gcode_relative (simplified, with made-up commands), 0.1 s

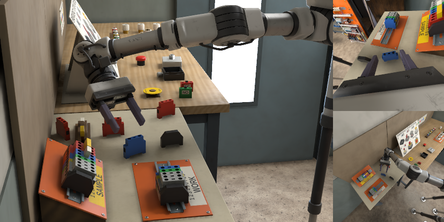R 813 269 74, -44 71 -55, 85 53 0, 61. Base. Camera 811 1336 539, -8 -92 -38, -100 8 1

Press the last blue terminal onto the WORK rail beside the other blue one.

G91 G1 X-0.2 Y0.6 Z-1.0
